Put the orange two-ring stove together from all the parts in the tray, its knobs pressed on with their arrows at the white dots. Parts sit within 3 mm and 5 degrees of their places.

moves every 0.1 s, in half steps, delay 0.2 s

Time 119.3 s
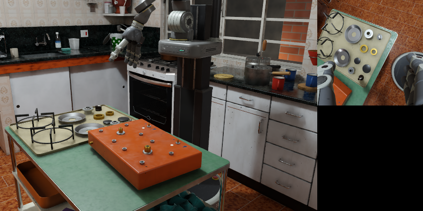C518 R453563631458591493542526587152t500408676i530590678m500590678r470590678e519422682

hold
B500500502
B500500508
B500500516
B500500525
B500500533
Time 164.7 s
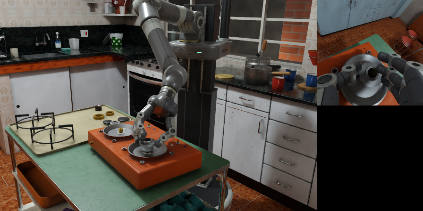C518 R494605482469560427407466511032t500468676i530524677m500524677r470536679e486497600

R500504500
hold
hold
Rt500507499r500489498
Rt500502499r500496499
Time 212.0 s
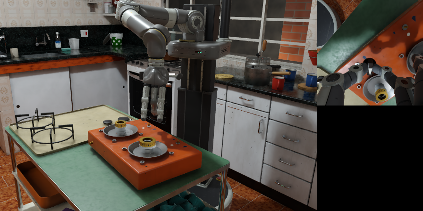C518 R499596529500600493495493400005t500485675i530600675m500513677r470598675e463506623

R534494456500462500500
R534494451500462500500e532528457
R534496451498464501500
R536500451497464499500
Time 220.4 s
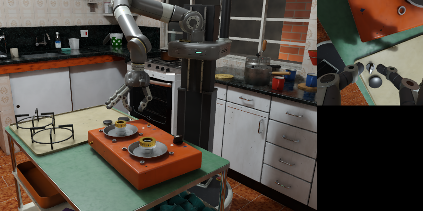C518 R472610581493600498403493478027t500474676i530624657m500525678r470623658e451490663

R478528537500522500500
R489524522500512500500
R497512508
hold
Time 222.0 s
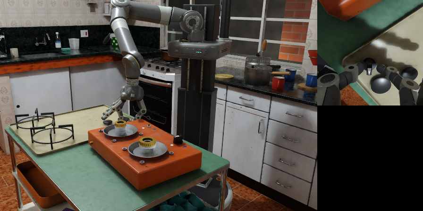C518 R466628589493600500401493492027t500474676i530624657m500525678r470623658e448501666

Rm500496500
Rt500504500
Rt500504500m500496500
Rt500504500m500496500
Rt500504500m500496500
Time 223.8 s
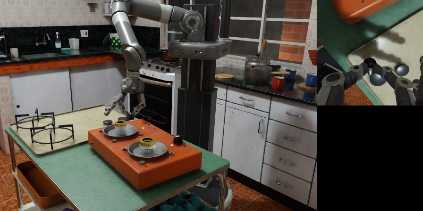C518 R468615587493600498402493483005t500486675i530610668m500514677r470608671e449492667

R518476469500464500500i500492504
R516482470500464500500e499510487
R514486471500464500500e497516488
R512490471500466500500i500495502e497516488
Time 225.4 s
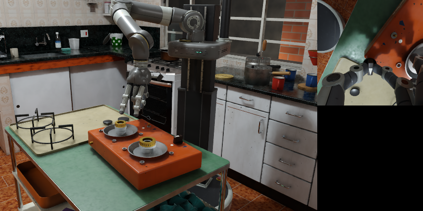C518 R480603563498600493471492405005t500486675i530596676m500514677r470608671e450501655

R513494473500466500500
R513492473498466501500
R515494472498464501500
R513494473500464500500e502526480
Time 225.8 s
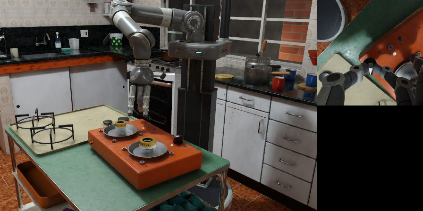C518 R483602558500600492494492400005t500486675i530596676m500514677r470608671e450504652

R515494472500464500500e504522479
R515496472500466500500e505522476
R517496472500466500500e507522474
R516496470500464500500e508518473
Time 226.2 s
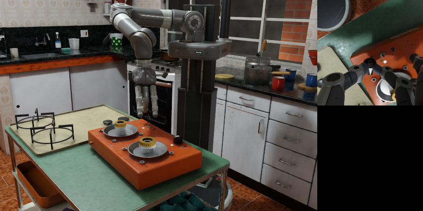C518 R486601551502600492525492403005t500486675i530596676m500514677r470608671e451510646

R516502470498464501500
R516504470498466501500
R512508476500474500500
R508514484500484500500
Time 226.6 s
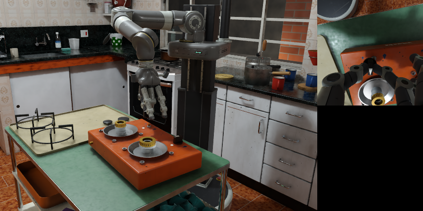C518 R490601544504600493550492414005t500486675i530596676m500514677r470608671e453514640

R503512492498492501500
hold
hold
hold
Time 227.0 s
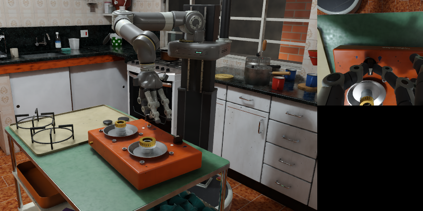C518 R491603542504600493557492418005t500486675i530596676m500514677r470608671e454516637

R499502503502500499500
R499508503
R498514501
R500520500
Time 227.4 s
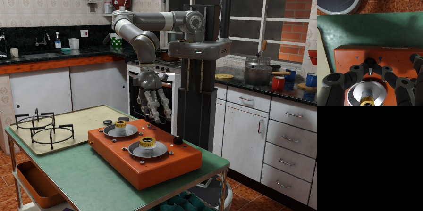C518 R491604542505600494557492418005t500486675i530596676m500514677r470608671e454517638

R500520500
R500516500
hold
hold
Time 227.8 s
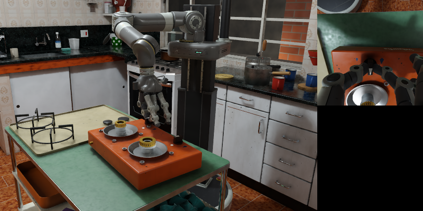C518 R490607542505600494557492418005t500486675i530596676m500514677r470608671e454518637

hold
R501508502
R500518500
R500522500e501522502
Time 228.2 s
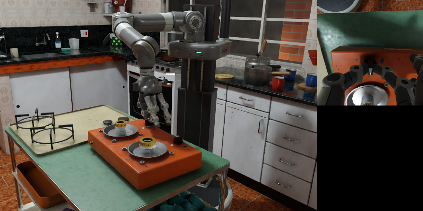C518 R490608542505600494557492418005t500486675i530596676m500514677r470608671e454519637

R498522501
R498532501
R500536500
R502538499
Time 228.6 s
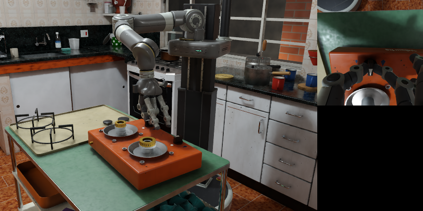C518 R490610542505600493557492418005t500486674i530596676m500514677r470608671e454521637

hold
R501530497
R501522497
R501508497
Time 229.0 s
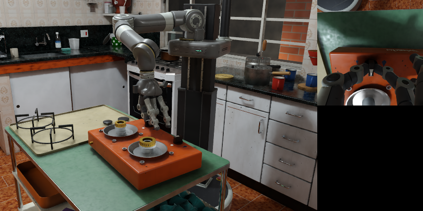C518 R490611542504600494557492418005t500487673i530596676m500515677r470608671e454521637

R501498497
R500496500
R500498500
hold
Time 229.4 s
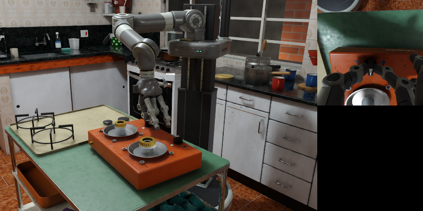C518 R490610542504600494557492418005t500486674i530596676m500514677r470608671e454520637

hold
Rt500513495i500499501m500479491r500499500
Rt500494505i500498501m500495500r500498501
Rt500462511i500496502m500523508r500491505
Rt500434505i500496502m500556506r500489504
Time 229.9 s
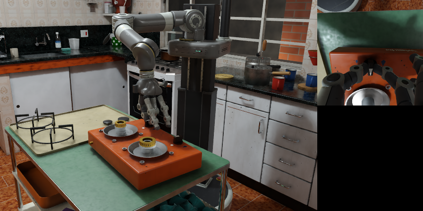C518 R490610542505600494557492418007t500485675i530595676m500515678r470604673e454520637

R498502501t500438501m500560503r500492503
Rt500452493i500498501m500553494
R502502499m500531492r500498499
R502500499t500483493r500498500
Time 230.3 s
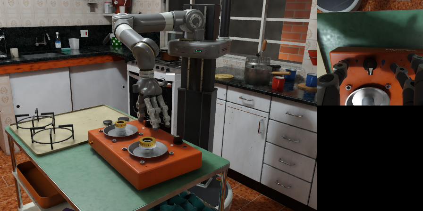C518 R490610542505600494557492418127t500423682i530591678m500573683r470592678e454520637

Rt500489495
Rm500503499
Rt500497499e500476496
Re505456487
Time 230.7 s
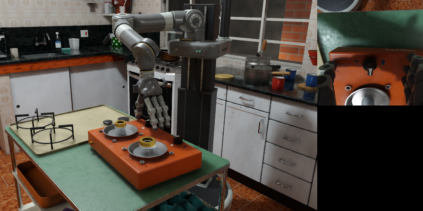C518 R490610542505600494557492418152t500408676i530591678m500589678r470590678e454520637

Re506454489
Re509448485
Rt500501500e510452487
R500494500t500507500i500494500m500493500r500494500e511456489
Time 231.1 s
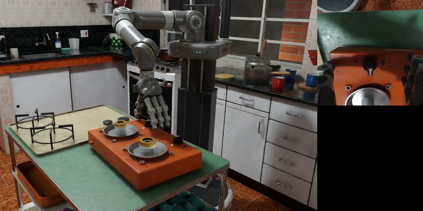C518 R490610542504600494557492418152t500406676i530591678m500590678r470590678e455514636

R500474500t500512500i500488500m500487500r500488500
R499452503500504500500t500512500i500489500m500488500r500488500
R491434506500516500500t500510500i500490500m500488500r500489500
R483434507502526499500t500508500i500489500m500488500r500489500
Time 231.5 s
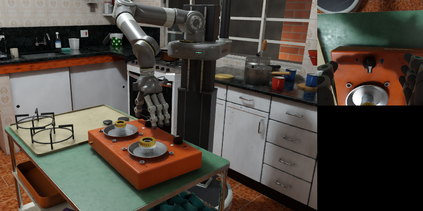C518 R490604542504600493556492417138t500417676i530580679m500579678r470579678e457501634

R481456508502532499500t500506500i500490500m500488500r500489500
R480480510499534498500t500506500i500490500m500488500r500489500
R480494510499536498500t500507499i500490499m500488500r500489499
R479498513502538499500t500508499i500489500m500488500r500489500
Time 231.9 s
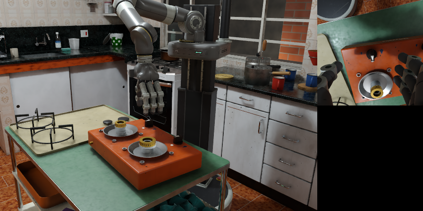C518 R487594544503600492536492407116t500425677i530568679m500565678r470567678e457492638

R479498513502536499500t500508499i500489500m500488500r500488500
R480498515500536500500t500509500i500488500m500488500r500487500
R479500517500536500500t500510500i500488500m500488500r500488500
R479500517499536498500t500510500i500488500m500489500r500488500e498488516
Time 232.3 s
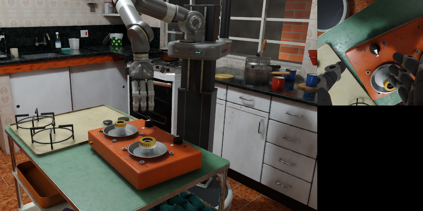C518 R482594547502600492508492401093t500434676i530555678m500551678r470553678e458486640

R481500516499536498500t500511500i500488500m500495500r500495500
R480502519499536498500t500511500i500495500m500496500r500495500
R480502521499536498500t500510500i500495500r500497500
R480500521499536498500t500511500r500497500
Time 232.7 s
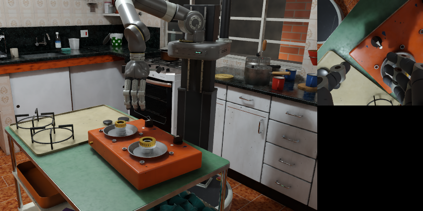C518 R478594550501600492483492402075t500444676i530543678m500542678r470543678e458484643

R481502523498536496500t500505500i500496500m500497500r500497500
R482504525498536496500t500501500i500499500m500499500r500499500
R482504525497536497500t500501500i500499500r500499500
R482504525497536497500t500515498i500493499m500493499r500493499
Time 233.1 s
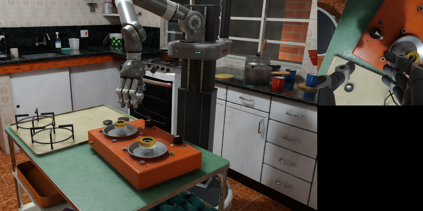C518 R473595556500600490453491412063t500453676i530540678m500539678r470540678e459478648

R482504525496536495500t500505500i500501500m500501500r500499500
R483504526494536496500i500501500r500501500
R482506529494534496500
R483506528494534496500
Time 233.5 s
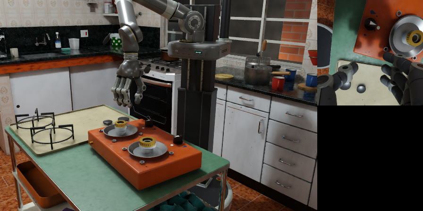C518 R469596561500599487430490429055t500460676i530538678m500538678r470538678e459474653

R483506528494536496500i500501500
R485506528492536497500e502482527
R486508529490534497500
R487508531488534498500
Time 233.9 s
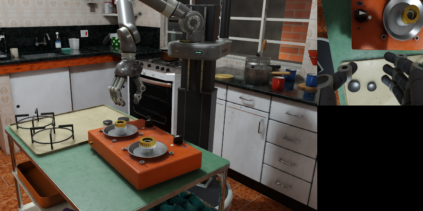C518 R466597567498598482414489451058t500459676i530539678m500540678r470540678e460470659

R487510531488534498500
R489510531488534498500
R487510531487534499500
R487510531486532502500
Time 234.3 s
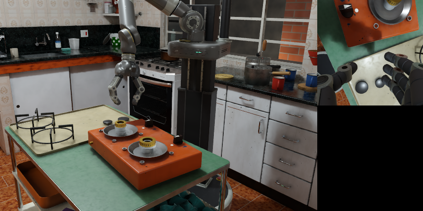C518 R463599573494597475405488473058t500459676i530540678m500540678r470540678e462466662

R491510530486532503500e508486514
R494512528486530503500e481520542
R492514529484530504500e465542562
R491512530483530505500e466544559
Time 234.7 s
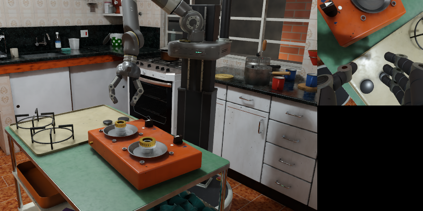C518 R461602581485593467401485501058t500459676i530540678m500540678r470540678e464462667

R493512526481530508500e465554557
R495514526480532510500
R495516526481530512500
R496516528481530512500
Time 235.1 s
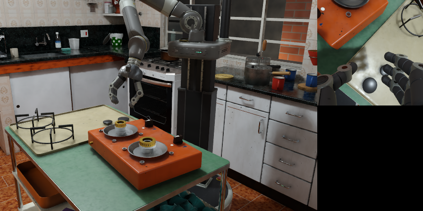C518 R459605587472587460405481526058t500458676i530540678m500540678r470540678e456474681

R497516525480530515500
R499516524482528518500e472598527
R501518523484526519500
R501520523485526521500
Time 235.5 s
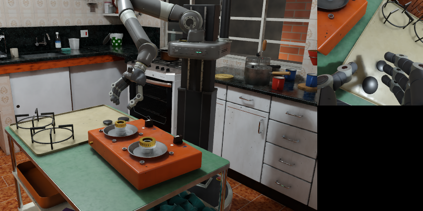C518 R458608592453577456416477549058t500458676i530540678m500540678r470540678e450493689

R500522522484526524500
R502522521486526525500
R503522523486526525500e500638496
R504522520487524527500e512648504
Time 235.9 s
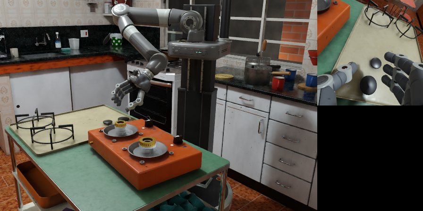C518 R457611597436564458429472565058t500458676i530540678m500540678r470540678e447510689

R502524521490524528500
R503524518489524526500
R502520514492520523500
R502516510496514517500
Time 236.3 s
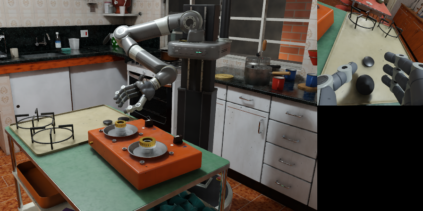C518 R457615601417544467450468581058t500458676i530540678m500540678r470540678e451547690

R502510506
R501504502499502503500
hold
hold
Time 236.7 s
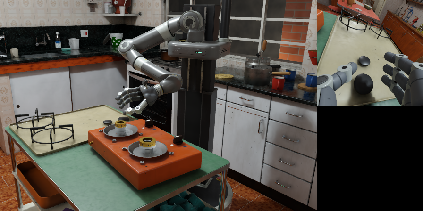C518 R458616603412537471458466584058t500458676i530540678m500540678r470540678e456558692

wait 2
R501514502
R501528502e497498482
R501540502e495496465
R500548500e493494455
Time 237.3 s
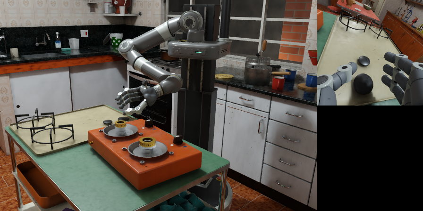C518 R458619603412537471458466584058t500458676i530540678m500540678r470540678e456558690

R500544500e496496463
R500532500e497496471
R501518502e497496482
Rt500499500e499498492
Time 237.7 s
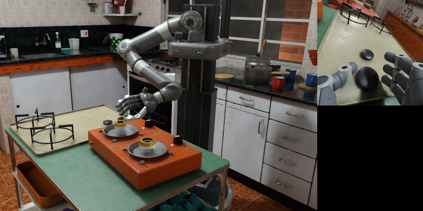C518 R458627603412537471458466584058t500458676i530540678m500540678r470540678e455558684

Rt500498500
R501504502
Rt500503500i500496500m500496500r500496500
Rt500511500i500488500m500488500r500488500
Ri500488500m500488500
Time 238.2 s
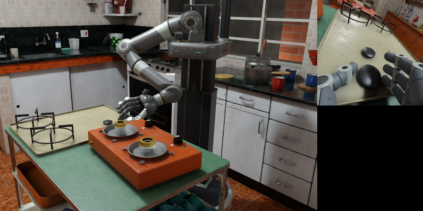C518 R458629603412536471458467585057t500460676i530540678m500540678r470540678e454557682

Rt500499500i500501500m500501500r500501500
Rt500502499i500503500m500503500r500499499
Rt500507497i500502499m500502499r500496498
R500498500t500510497i500497498m500497498r500493498
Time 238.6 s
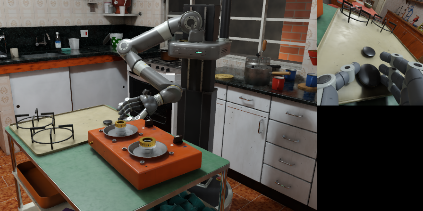C518 R458629603412537471458466584044t500465676i530532678m500532678r470536679e454557682

R500482500t500512497i500493498m500493498r500489498
R499458498
R503432490500498500500r500488498
R509414479500496500500i500497500m500497500r500486498e491476510
